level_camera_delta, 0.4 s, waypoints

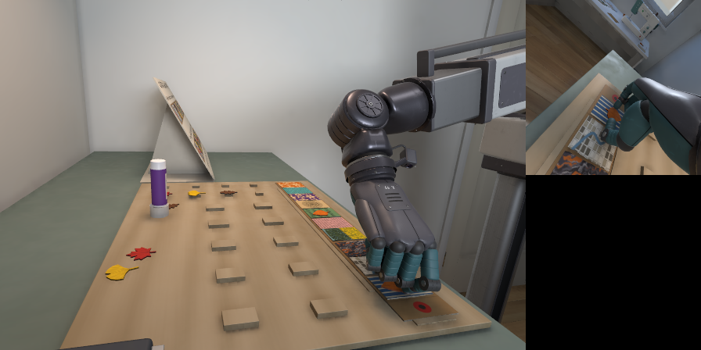R 180 230 340, 1 100 0, 25 0 -97, 5, tips 18 30 104, 18 65 105, 7 33 73, -8 29 67, -18 31 59. Base. Camera 1100, 1 26 97, 100 -5 0

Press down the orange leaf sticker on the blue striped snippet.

R500500500500500500508t500495500i499505500m500502508r500502506l500500506 B500500500
